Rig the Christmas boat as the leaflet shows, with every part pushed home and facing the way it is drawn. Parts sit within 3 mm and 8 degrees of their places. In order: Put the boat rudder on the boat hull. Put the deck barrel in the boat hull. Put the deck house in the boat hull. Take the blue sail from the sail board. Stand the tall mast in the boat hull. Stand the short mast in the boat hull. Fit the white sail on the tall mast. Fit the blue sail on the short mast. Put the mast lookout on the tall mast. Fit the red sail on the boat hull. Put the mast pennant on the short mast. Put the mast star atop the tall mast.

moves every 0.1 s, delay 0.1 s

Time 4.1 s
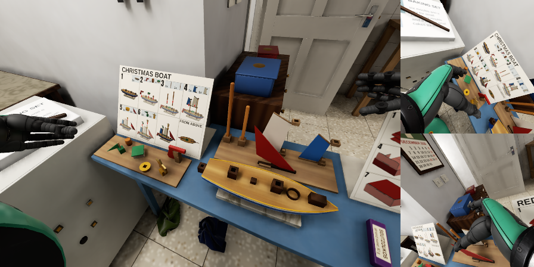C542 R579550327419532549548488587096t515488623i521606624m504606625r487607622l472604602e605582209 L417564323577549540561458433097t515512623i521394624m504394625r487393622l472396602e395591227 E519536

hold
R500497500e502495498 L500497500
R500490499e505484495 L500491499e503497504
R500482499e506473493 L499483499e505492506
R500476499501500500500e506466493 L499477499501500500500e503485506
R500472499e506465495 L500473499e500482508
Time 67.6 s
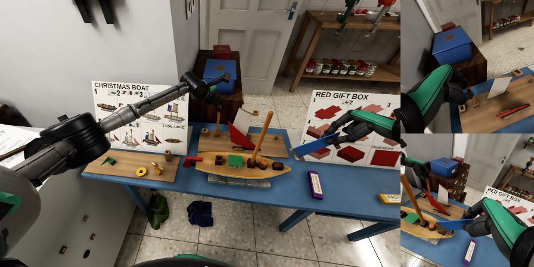C547 R586593327462591513511491599000t515539624i524551625m505553625r490543556l478542551e596593224 L515614391541591499490503401001t515466624i516444625m506456572r490460563l479461557e431569307 E512545

L500496499t502487496m500500497l501499498
L500490500m500500497r500500497l500500498
L499482500m500500497l500500498
L499476499m500500497r500499497l500500498
L499472491
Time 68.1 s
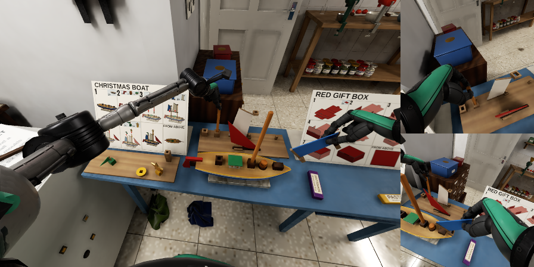C547 R586593327462591513511491599000t515539624i524551625m505553625r490543556l478542551e596593224 L515610391541591499490503401001t515465624i516444626m506456567r490460559l479460554e431568307 E512545

L499470477m500500497r500499498l500499498e481492499
L498471465500501500500e475494496
L497475458e474497494
L497480454m500499499r500499499l500499499e476499493
L498483452499501500500e478499492
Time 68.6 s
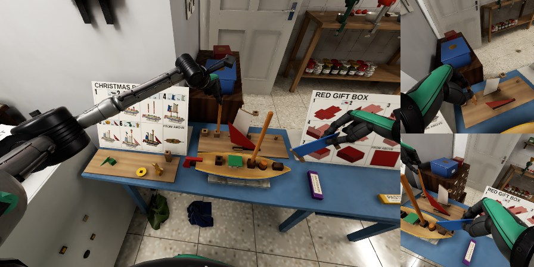C547 R586593327462591513511491599000t515539624i524551625m505553625r490543556l478542551e596593224 L514596380541591500490504401001t515465624i516444625m507456564r490459557l478459551e420565306 E512545

L498485451
L498487451
L497488453
L497490457499501500500
L498494465
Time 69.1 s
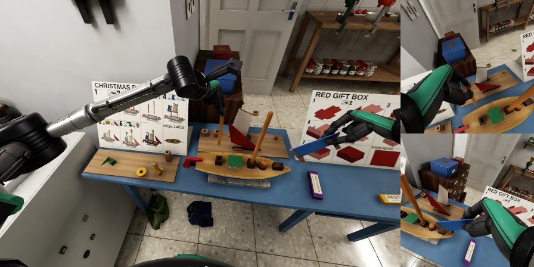C547 R586593327462591513511491599000t515539624i524551625m505553625r490543556l478542551e596593224 L512587351541591500490504401002t515465624i516444625m507455563r490458556l478458551e410565301 E512545

L499498474
L500500483e496498499
L500500491
hold
Ri496488495m500491496 L500500499
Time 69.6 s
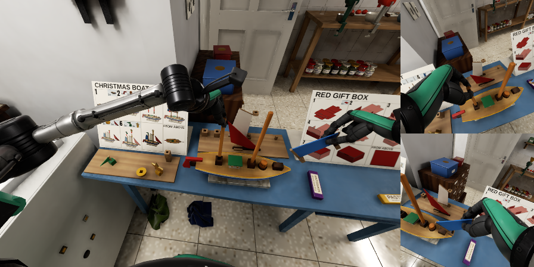C547 R586593327462591513511491599000t515539624i524551625m505553625r490543556l478542551e596593224 L512585339541591499489504401002t515465624i516444625m507455563r490458556l478458551e407565300 E512545

hold
hold
L500501500
L500503501499500501500
L500505501498499501500
